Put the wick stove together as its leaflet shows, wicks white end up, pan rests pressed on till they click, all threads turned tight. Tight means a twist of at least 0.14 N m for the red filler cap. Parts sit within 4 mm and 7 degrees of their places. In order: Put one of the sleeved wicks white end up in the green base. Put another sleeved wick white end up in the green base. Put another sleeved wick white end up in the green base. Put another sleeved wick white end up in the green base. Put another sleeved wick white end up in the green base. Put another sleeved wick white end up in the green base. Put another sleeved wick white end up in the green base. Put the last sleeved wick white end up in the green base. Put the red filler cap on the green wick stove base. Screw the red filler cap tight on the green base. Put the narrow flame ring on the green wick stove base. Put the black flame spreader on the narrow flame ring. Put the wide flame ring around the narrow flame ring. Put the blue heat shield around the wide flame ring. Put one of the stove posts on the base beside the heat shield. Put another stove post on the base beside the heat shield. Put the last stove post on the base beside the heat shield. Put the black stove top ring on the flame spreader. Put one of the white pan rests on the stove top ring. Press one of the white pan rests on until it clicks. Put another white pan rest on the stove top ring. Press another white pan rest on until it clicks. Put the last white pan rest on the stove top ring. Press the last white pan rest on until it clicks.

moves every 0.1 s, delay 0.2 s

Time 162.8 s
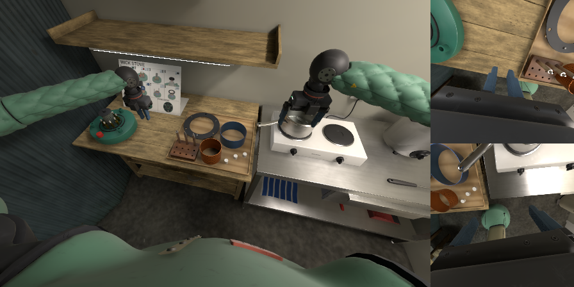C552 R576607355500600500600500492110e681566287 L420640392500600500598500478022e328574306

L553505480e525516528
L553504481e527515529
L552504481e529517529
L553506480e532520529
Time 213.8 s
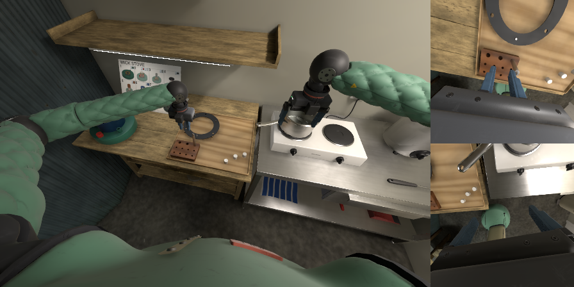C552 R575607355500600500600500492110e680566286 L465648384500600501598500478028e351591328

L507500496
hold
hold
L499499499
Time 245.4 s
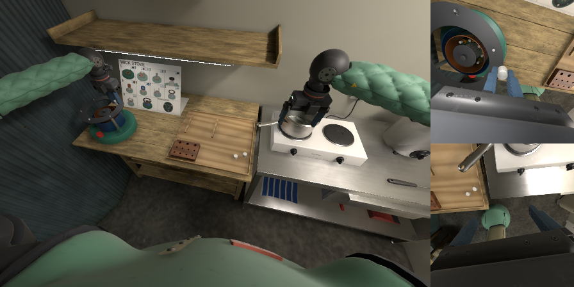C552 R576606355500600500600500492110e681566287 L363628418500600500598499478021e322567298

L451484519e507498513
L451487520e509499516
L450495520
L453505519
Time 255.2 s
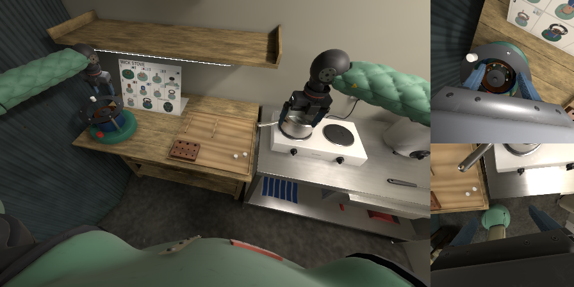C552 R576607355500600500600500492110e681566286 L355630430482597513598519500053e325568303

L552512479498502498500e508509510
L552512479498502498500e510512512
L551512478499502498500e511513513
L551512479499502498500e512513514
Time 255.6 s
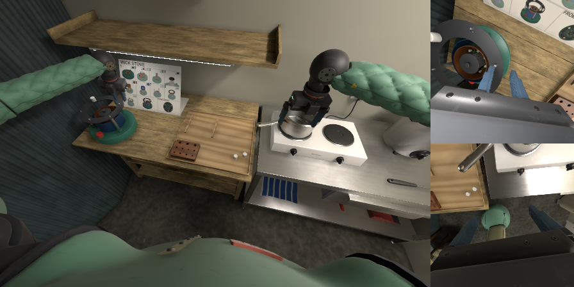C552 R576607355500600500600500492110e681566286 L377635422485598511599516497034e326570304

L551512479499502498500e514512517
L552513479498502498500
L551513479
L552512480499501499500
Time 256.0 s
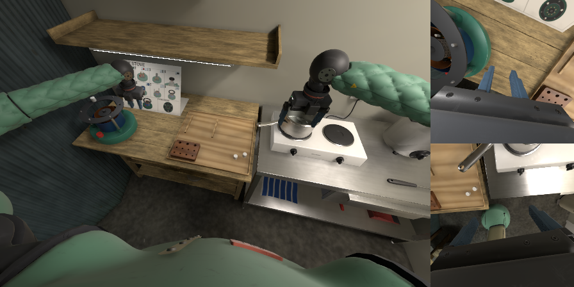C552 R576607355500600500600500492110e681566287 L402642412488599510599513493034e330575309

L552512479499502498500
L551512479498502498500
L551513478498502498500e523516522
L550512480499502499500
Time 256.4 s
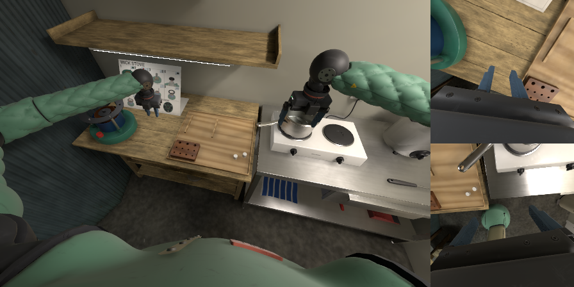C552 R575607355500600500600500492110e681566287 L424648404490599508599511491034e336582315

L550511480499502499500
L550512479499502498500
L552513478499502498500
L549513479499501498500e531519521
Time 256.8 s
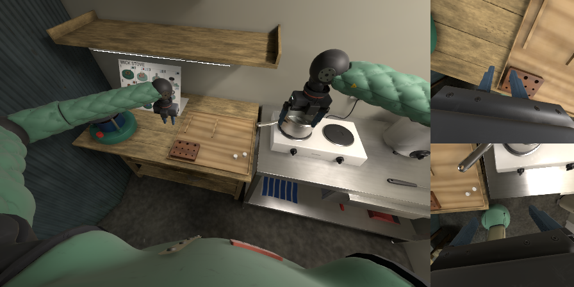C552 R575607355500600500600500492110e681566287 L443652397491599507599509488034e345589323

L551513479498501498500e533518522
L550512480498502499500
L550512479499502499500
L549512479499502498500
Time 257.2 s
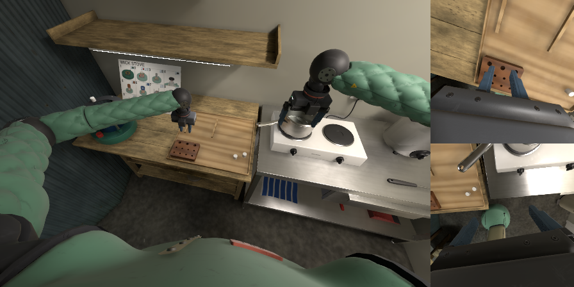C552 R575607355500600500600500492110e680566287 L465659388494600505599507486034e357597331

L550513479499502498500
L550513479499502498500e540520516
L550512480499502498500e540517516
L549511480
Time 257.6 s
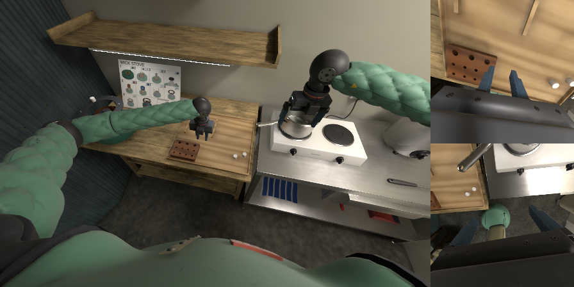C552 R575607355500600500600500492110e680566286 L490665379496600503598504482034e372606337

L549512479499501498500
L549512479499502498500
L546512480499502498500e542517508
L541510483499501499500e539513508
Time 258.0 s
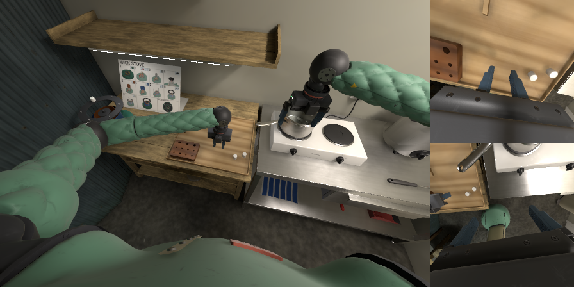C552 R575607354500600500600500492110e680566287 L509670371498600502598502480034e389614342

L528506488499501499500
L518503492
L507501496
hold
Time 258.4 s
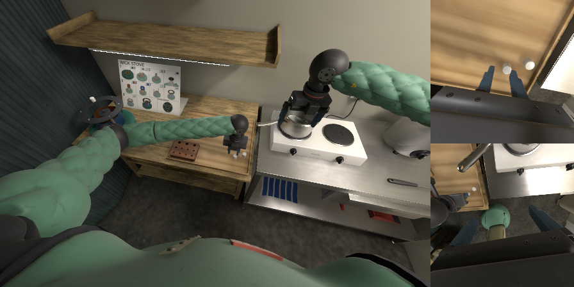C552 R575607354500600500600500492110e679566287 L525675365499600500598501478034e400618344

hold
hold
hold
hold
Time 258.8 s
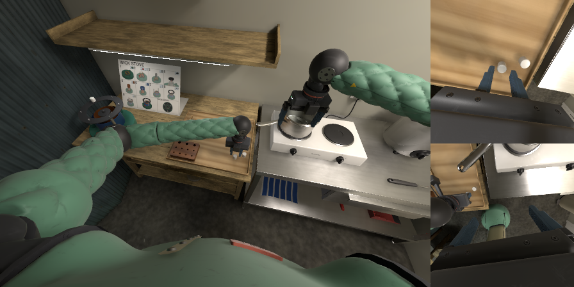C552 R575607355500600500600500492110e680566287 L526675365500600500598500478034e401618344

hold
L498498499
hold
hold
hold
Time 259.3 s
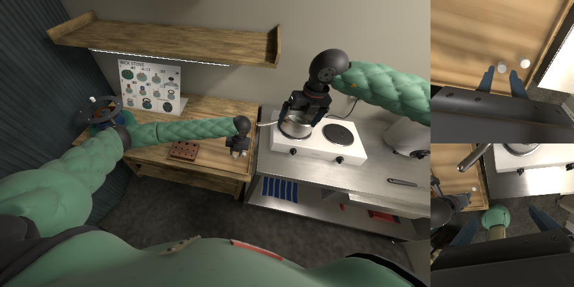C552 R575607355500600500600500492110e679566287 L525675365500600500598500478034e401618344

L499506499
L499512499
L498515499
L498514499
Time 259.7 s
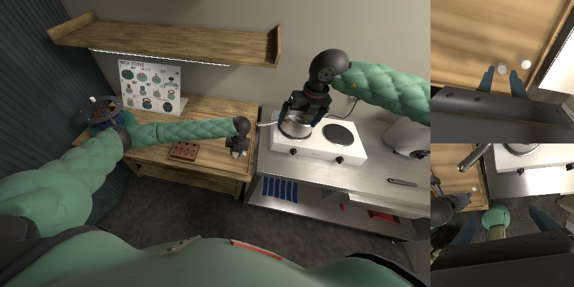C552 R575607355500600500600500492110e680566287 L525678365500600500598500478034e401619343

L498509499
L499502499
hold
L500498499500500500466
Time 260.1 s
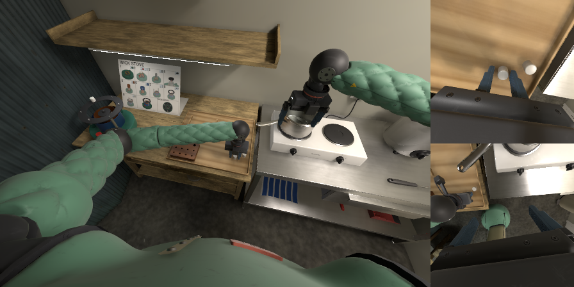C552 R575607355500600500600500492110e680566287 L525682365500600500598500478034e401621342

hold
hold
hold
hold
hold
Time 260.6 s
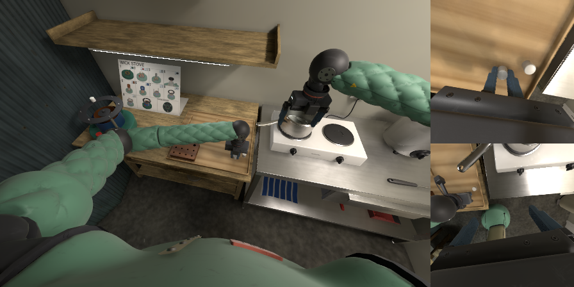C552 R575607355500600500600500492110e679566287 L525682365500600500598500478021e401621342

L497492499
L494485500
L482478502
L468473504e473483501
L457473506e463479498
